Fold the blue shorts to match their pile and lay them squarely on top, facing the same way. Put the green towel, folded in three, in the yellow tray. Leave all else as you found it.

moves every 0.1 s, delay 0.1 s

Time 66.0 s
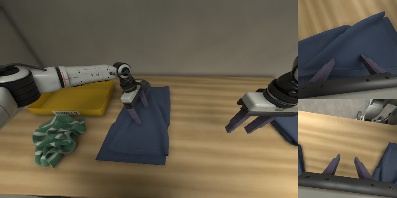C545 R580594306501600508400500503058e632530246 L492625348529595490469500405106e418543306 E506545

hold
hold
L495501499
L489501497
L486501497
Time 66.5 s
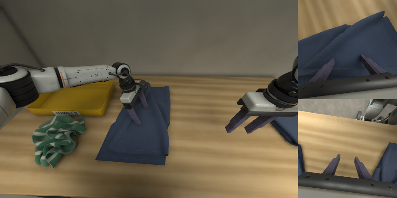C545 R580594306501600508400500503058e632530246 L491625348530595491469500405106e417543306 E506545

L486501497
L486501497
L487501497
L487501497
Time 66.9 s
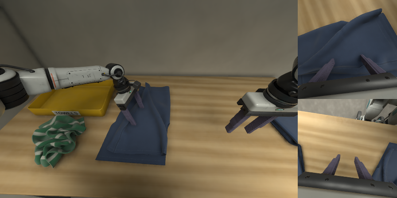C545 R580594306501600508400500503058e632530246 L486625346530595491469500405106e411543304 E506545

L487502496
L486502497
L487502497
L492502498
